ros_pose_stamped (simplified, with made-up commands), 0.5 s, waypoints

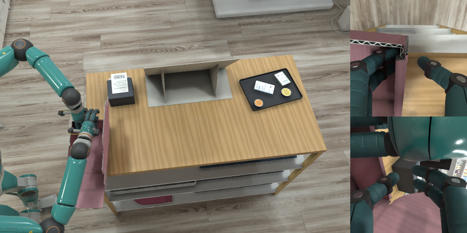R 556 141 931, 31 86 -42, 11 40 91, 19, tips 0 -23 148, 12 13 146, -12 13 146. L 487 158 848, -3 -1 -100, 19 98 -1, 26, tips 0 22 146, 12 -21 147, -12 -21 146. Base. Camera 697 -610 2203, 14 45 -88, 96 -27 1
right_pose: {position: {x: 0.5557, y: 0.1414, z: 0.9307}, orientation: {x: 0.133, y: 0.831, z: 0.531, w: 0.101}}
right_gripper: {position: 0.0190}
right_thumb: {thumb_x: 0.0000, thumb_y: -0.0230, thumb_z: 0.1478}
right_index: {index_x: 0.0115, index_y: 0.0130, index_z: 0.1463}
right_middle: {middle_x: -0.0115, middle_y: 0.0132, middle_z: 0.1464}
left_pose: {position: {x: 0.4870, y: 0.1585, z: 0.8479}, orientation: {x: -0.097, y: -0.995, z: 0.005, w: 0.012}}
left_gripper: {position: 0.0262}
left_thumb: {thumb_x: 0.0000, thumb_y: 0.0219, thumb_z: 0.1458}
left_index: {index_x: 0.0115, index_y: -0.0213, index_z: 0.1467}
left_middle: {middle_x: -0.0115, middle_y: -0.0215, middle_z: 0.1463}
base: {forward: 0.0000, left: 0.0000, turn_left: 0.000}

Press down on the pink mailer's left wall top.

right_pose: {position: {x: 0.5557, y: 0.1422, z: 0.9267}, orientation: {x: 0.133, y: 0.831, z: 0.531, w: 0.100}}
right_gripper: {position: 0.0138}
right_thumb: {thumb_x: 0.0000, thumb_y: -0.0179, thumb_z: 0.1463}
right_index: {index_x: 0.0115, index_y: 0.0139, index_z: 0.1463}
right_middle: {middle_x: -0.0115, middle_y: 0.0142, middle_z: 0.1464}
left_pose: {position: {x: 0.4871, y: 0.1586, z: 0.8464}, orientation: {x: -0.097, y: -0.995, z: 0.005, w: 0.013}}
left_gripper: {position: 0.0256}
left_thumb: {thumb_x: 0.0000, thumb_y: 0.0218, thumb_z: 0.1459}
left_index: {index_x: 0.0115, index_y: -0.0211, index_z: 0.1467}
left_middle: {middle_x: -0.0115, middle_y: -0.0197, middle_z: 0.1465}
base: {forward: 0.0000, left: 0.0002, turn_left: 0.000}
